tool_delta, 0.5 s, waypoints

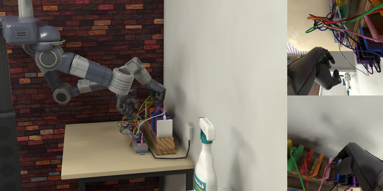R 68 546 1864, 3 100 9, 100 -3 2, 0, tips 14 39 125, 16 52 126, 7 45 63, -10 43 56, -22 42 51. L -38 549 1749, 62 1 -78, 31 -92 24, 10, tips 17 -29 106, 17 -65 108, 6 -43 74, -10 -41 65, -22 -39 59. Base. Camera 739, 0 26 97, 100 1 0

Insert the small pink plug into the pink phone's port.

R497500516501499500501t503515496i502487495m500499501r500500500l501499501 L501500501500500500501t500500500i500500500m500500500r500500500l500500500 B500500500
